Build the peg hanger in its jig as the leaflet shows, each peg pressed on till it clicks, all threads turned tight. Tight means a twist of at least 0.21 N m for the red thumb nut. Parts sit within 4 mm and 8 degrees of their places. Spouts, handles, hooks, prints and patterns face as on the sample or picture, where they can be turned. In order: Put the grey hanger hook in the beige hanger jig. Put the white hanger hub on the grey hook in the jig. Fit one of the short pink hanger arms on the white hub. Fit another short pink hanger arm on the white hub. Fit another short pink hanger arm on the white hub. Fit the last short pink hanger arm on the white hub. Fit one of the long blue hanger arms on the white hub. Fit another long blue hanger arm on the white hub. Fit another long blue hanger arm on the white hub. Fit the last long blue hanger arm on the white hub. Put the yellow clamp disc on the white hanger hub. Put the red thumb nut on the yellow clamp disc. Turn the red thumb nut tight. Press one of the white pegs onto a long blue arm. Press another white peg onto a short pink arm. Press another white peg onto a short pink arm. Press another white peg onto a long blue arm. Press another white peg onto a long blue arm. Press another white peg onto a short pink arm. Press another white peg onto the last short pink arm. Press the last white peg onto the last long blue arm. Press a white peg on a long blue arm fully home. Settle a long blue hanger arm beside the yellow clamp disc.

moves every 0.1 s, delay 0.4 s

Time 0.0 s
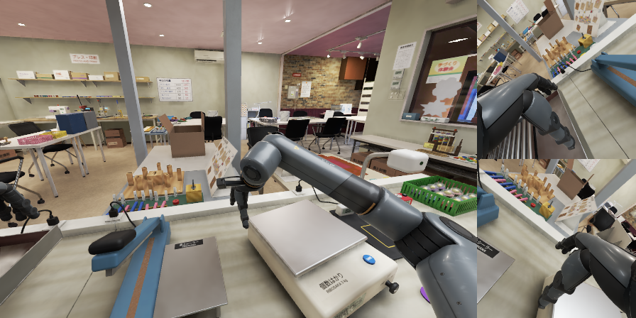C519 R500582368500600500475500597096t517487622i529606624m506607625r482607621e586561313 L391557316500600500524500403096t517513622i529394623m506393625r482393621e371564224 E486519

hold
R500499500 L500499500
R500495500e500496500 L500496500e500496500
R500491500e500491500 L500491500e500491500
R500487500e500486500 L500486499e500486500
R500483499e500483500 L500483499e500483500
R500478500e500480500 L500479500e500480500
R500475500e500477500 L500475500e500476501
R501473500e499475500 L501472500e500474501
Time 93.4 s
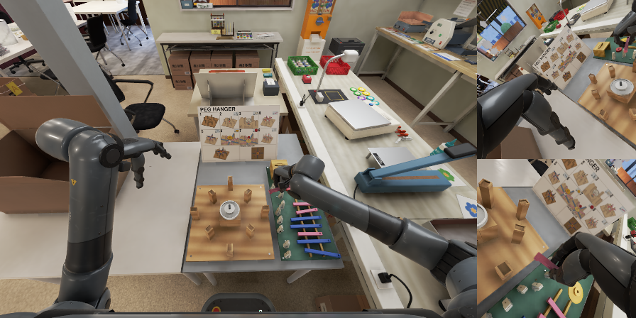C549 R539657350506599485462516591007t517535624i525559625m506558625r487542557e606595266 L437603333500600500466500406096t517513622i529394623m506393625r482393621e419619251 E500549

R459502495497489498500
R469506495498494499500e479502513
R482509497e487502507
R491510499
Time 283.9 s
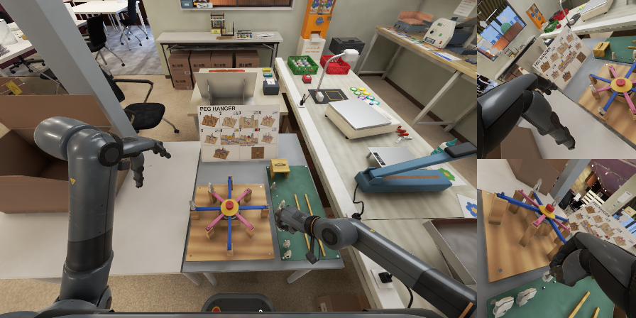C549 R540667315488598513432483571000t517539622i524550622m506558625r487540560e616592231 L437602333500600500466500406096t517513622i529394623m506393625r482393621e419619252 E500549

R456481500499455501500t506538477i499482491m500474485
R454485500499454501500r500501499
R453489500499454501500
R452492500499455501500
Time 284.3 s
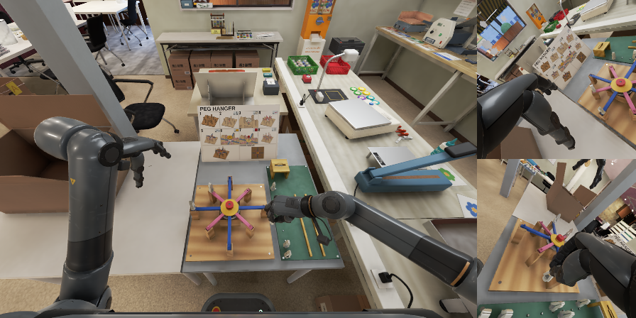C549 R528651315483599505406483530000t517539622i524550623m506558625r487541557e617589246 L436602333500600500466500406096t517513622i529394623m506393625r482393621e419619251 E500549

R451493499499456500500t506540477m500474484r500501500
R451494498500456500500
R451496498500457500500
R451498499500459500500
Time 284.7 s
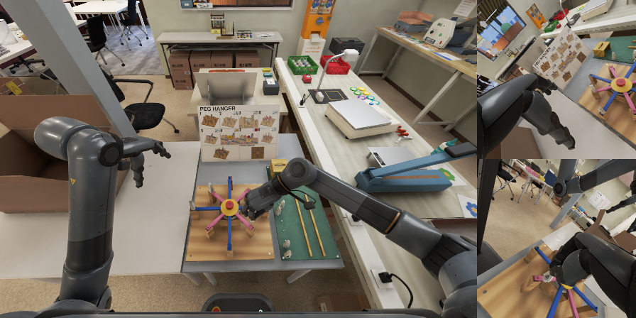C549 R509644314483598492408481465000t517539622i524549623m506558625r487542557e602596272 L436602333500600500466500406096t517513622i529394623m506393625r482393621e419619251 E500549

R456501498500470499500
R463504498500481499500t506539476i498481489m500473483e445484511
R477508499501491500500e466490505
R488511500
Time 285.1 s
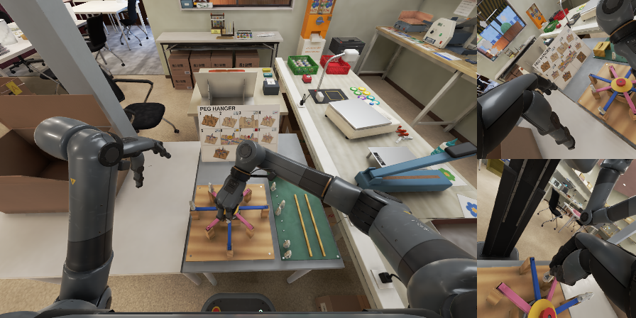C549 R489642313491598482449480416000t517540622i524549623m506558625r486543556e572594296 L437602333500600500466500406096t517513622i529394623m506393625r482393621e419619251 E500549

R495511500
R499508500t505534482i499484492m500475486r500500499
Rt504528487i499488494m500479488
R500501500
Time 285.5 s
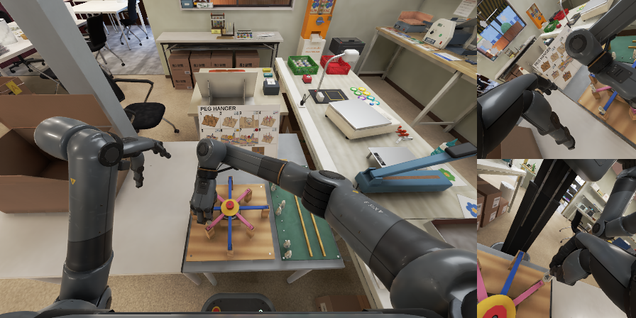C549 R474644312499598480479480404000t517540622i524549623m506558625r486543556e548587302 L437602333500600500466500406096t517513622i529394623m506393625r482393621e420619251 E500549

hold
hold
hold
hold
